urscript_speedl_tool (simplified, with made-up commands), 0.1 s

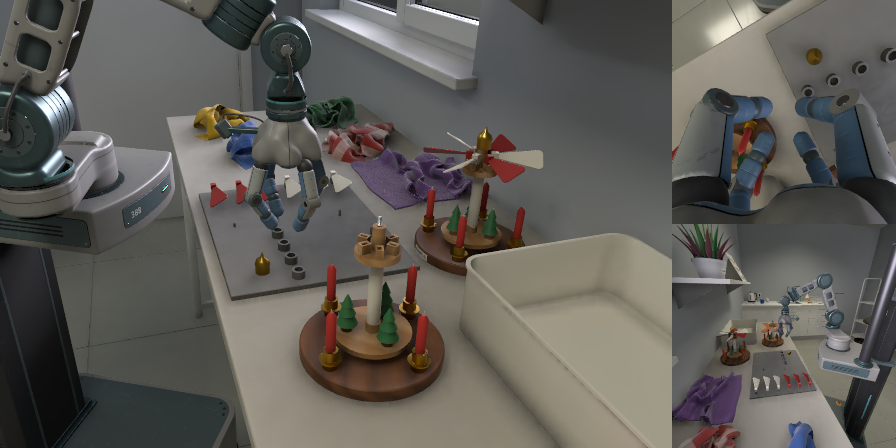R -65 407 832, 0 100 0, 79 0 62, 41, tips 0 -30 157, 30 0 157, 0 30 157, -30 0 157. Base. Camera 563, 1 45 89, 100 -3 0

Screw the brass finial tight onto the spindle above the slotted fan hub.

speedl(in_tool([0.110, 0.011, 0.072, 0.00, 0.00, -1.37]), a=5)
rq_move(190)
set_thumb([0.000, 0.000, 0.000])
set_index([0.000, 0.000, 0.000])
set_middle([0.000, 0.000, 0.000])
set_ring([0.000, 0.000, 0.000])
set_base([0.000, 0.000, 0.00])
